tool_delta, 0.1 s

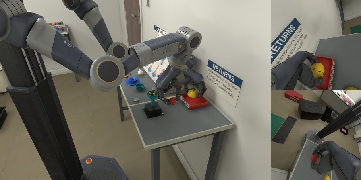R 117 425 602, 31 95 2, -95 31 -5, 19, tips 15 30 124, 24 65 125, 6 63 125, -10 43 56, -22 41 51. L 266 551 829, -1 100 0, -85 -1 53, 48, tips 16 -14 124, 24 -76 125, 6 -77 125, -10 -43 56, -22 -42 51. Base. Camera 613, -3 53 85, 100 7 0

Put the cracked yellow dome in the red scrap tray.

R500500500500500500485t503520493i498489496m500492497r500500500l501499501 L500500504500499500485t501488498i499504500m499507498r500500500l501500500 B500500500
